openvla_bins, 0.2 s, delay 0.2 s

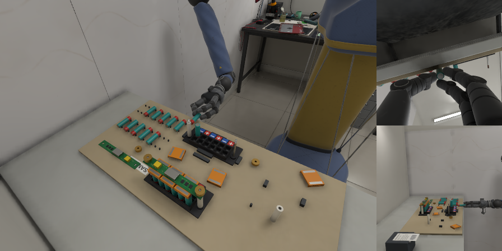R 45 -53 800, -52 60 -61, 80 7 -60, 4, tips 0 -16 175, 15 16 178, -15 4 175. Base. Camera 529, -5 -74 -67

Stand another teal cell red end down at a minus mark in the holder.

128 121 120 131 128 128 0 128 128 128 128 128 128 128 128 128 128 128 128
